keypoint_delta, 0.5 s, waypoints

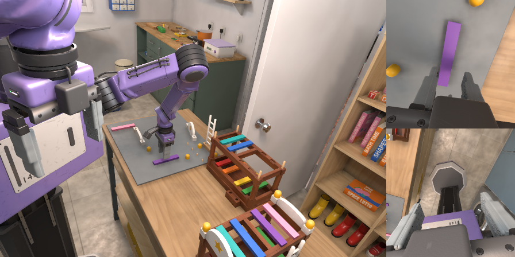R -167 249 306, 0 100 0, -50 0 -87, 94. L -62 727 907, 1 100 0, 50 -1 -86, 40. Base. Camera 793, 5 54 84, 100 -10 0

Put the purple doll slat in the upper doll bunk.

R499500500 L494511505497500500497500500 B500500500
